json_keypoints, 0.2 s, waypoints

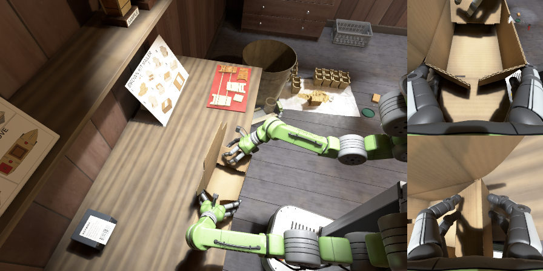R 577 -86 59, 62 28 -73, 1 -94 -35, 46, tips 18 -32 146, 18 30 146, -18 34 146, -18 -37 146. L 548 119 44, 0 -79 -62, -100 0 0, 126, tips 18 84 141, 18 -84 141, -18 -78 144, -18 79 144. Base. Camera 459 444 996, 23 -51 -83, -93 -37 -3
{"right": {"points": [502.0, -119.8, 146.9, 576.6, -55.3, 70.9, 577.0, -117.0, 47.6], "thumb": [18.4, -32.1, 145.9], "index": [18.4, 29.8, 146.0], "middle": [-18.4, 33.7, 146.1], "ring": [-18.4, -37.0, 146.3]}, "left": {"points": [547.8, 213.9, 117.5, 474.7, 119.5, 43.6, 620.8, 119.5, 43.4], "thumb": [18.4, 83.6, 141.2], "index": [18.4, -83.6, 140.7], "middle": [-18.4, -78.3, 143.6], "ring": [-18.4, 79.0, 143.5]}, "base": [0.0, 0.0, 0.000]}

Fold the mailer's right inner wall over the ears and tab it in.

{"right": {"points": [502.7, -112.2, 138.9, 578.9, -58.0, 58.2, 579.1, -114.3, 41.9], "thumb": [18.4, -29.4, 145.4], "index": [18.4, 25.2, 145.5], "middle": [-18.4, 25.9, 145.4], "ring": [-18.4, -29.4, 145.7]}, "left": {"points": [547.9, 213.5, 117.2, 474.9, 119.2, 43.1, 620.8, 119.1, 43.1], "thumb": [18.4, 82.2, 141.7], "index": [18.4, -80.7, 142.1], "middle": [-18.4, -78.5, 143.5], "ring": [-18.4, 79.1, 143.5]}, "base": [0.0, -0.1, 0.000]}
